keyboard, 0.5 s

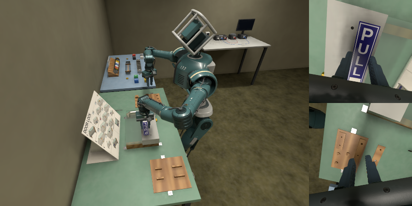R -47 660 1155, -1 100 -1, -78 -1 -62, 22. L -70 772 789, 0 100 1, -99 0 -14, 35. Base. Camera 887, -1 59 81, 100 1 0

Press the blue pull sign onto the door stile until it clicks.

L> d6 f1 w1 x35
